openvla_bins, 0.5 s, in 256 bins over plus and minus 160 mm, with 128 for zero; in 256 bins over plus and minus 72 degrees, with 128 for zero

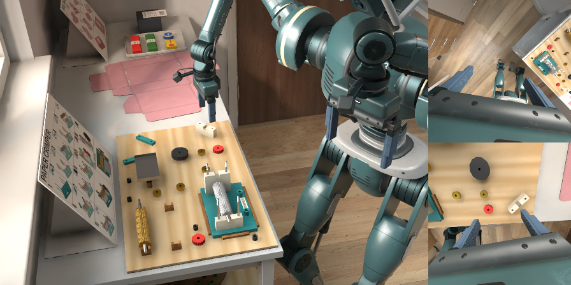R -23 -102 1723, 5 81 58, -34 -53 77, 88. L 262 7 977, 4 81 58, -66 -42 63, 110. Base. Camera 1065, -4 -81 -58

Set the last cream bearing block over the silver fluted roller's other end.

123 138 188 127 86 97 205 128 128 128 128 128 128 255 128 128 128
